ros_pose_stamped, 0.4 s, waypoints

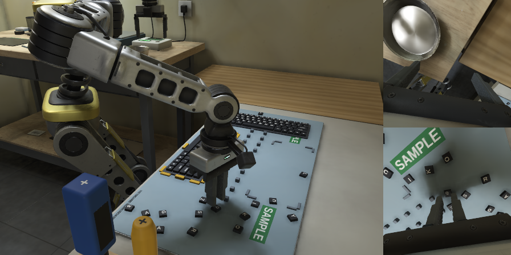R 215 -577 38, 0 0 -100, -90 -43 0, 18. L 279 316 236, 0 0 -100, 87 -50 0, 110. Base. Camera -3 -1070 452, 29 86 -43, 95 -32 0
right_pose: {position: {x: 0.2146, y: -0.5771, z: 0.0380}, orientation: {x: 0.846, y: -0.534, z: -0.002, w: 0.000}}
right_gripper: {position: 0.0180}
left_pose: {position: {x: 0.2785, y: 0.3160, z: 0.2358}, orientation: {x: -0.865, y: -0.502, z: 0.001, w: 0.001}}
left_gripper: {position: 0.1100}
base: {forward: 0.0000, left: 0.0000, turn_left: 0.000}

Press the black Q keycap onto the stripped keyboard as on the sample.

right_pose: {position: {x: 0.2126, y: -0.5835, z: 0.0362}, orientation: {x: 0.843, y: -0.539, z: -0.001, w: 0.001}}
left_pose: {position: {x: 0.2786, y: 0.3160, z: 0.2358}, orientation: {x: -0.865, y: -0.502, z: 0.001, w: 0.001}}
